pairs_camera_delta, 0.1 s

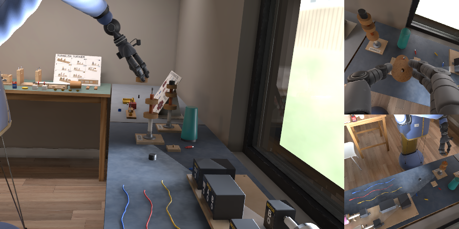R -145 -187 1698, 49 82 30, 37 11 -92, 43, tips 0 -35 176, 15 25 176, -15 37 178. Base. Camera 529, 7 -97 -22

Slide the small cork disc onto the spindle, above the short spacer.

position x=+20 y=+5 z=+3 grip=-15 thumb thumb_x=+0 thumb_y=+9 thumb_z=-2 index index_x=+0 index_y=+0 index_z=+0 middle middle_x=+0 middle_y=-14 middle_z=-3 | base forward=+0 left=+0 turn_left=+0.0
